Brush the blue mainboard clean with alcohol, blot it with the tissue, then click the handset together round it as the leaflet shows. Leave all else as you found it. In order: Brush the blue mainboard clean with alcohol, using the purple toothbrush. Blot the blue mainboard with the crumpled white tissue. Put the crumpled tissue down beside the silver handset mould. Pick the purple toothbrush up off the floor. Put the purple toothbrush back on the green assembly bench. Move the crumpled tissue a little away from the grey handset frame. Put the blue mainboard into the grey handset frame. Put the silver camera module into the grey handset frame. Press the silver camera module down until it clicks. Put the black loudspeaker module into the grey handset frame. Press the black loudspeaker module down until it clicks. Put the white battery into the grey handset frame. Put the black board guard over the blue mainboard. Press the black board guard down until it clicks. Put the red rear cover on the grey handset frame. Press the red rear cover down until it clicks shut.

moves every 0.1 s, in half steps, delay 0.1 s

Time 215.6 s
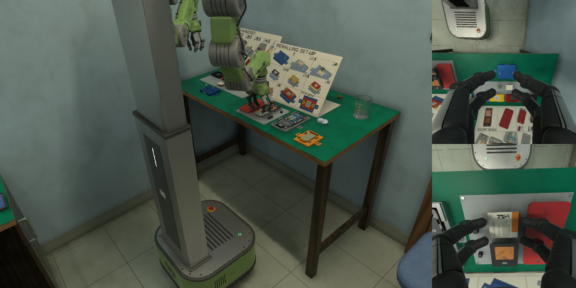C533 R543684610500600500440500580054t518465635i518535635m482535635r482465635e514612539 L465621681501600500441501581029t518523646i518477646m482478646r482523646e449586611

R502518496
R500518497500498500500
R500514497
R499510499
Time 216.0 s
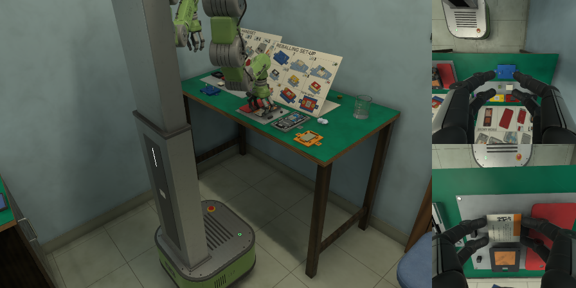C533 R544687609500600500439500579054t518465635i518535635m482535635r482465635e514613539 L465621681501600500441501581029t518523646i518477646m482478646r482523646e449586611

hold
hold
hold
Rt500502500i500496499m500496499r500504499
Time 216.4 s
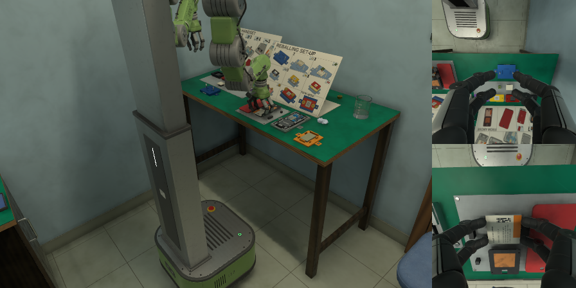C533 R544688610500600500439500579055t518465635i518535635m482535635r482465635e514613539 L465621681501600500441501581029t518523646i518477646m482478646r482523646e449586611

Rt500505499i500493498m500493498r500508498
hold
Ri500494499m500494499r500506499
hold
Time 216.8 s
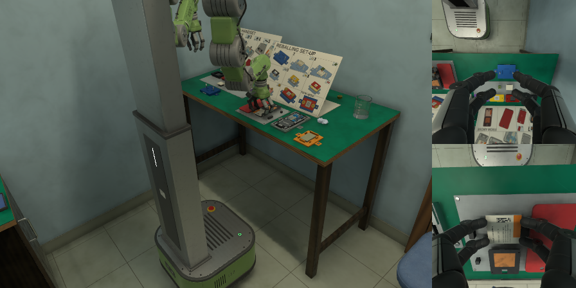C533 R544688610500600500439500579051t518466635i518533634m482533634r482467634e514613539 L465621681501600500441501581029t518523646i518477646m482478646r482523646e449586611

Rm500496500
Rt500503499i500495498m500495498r500505498
R499502496i500494498m500494498r500507498
R499498496
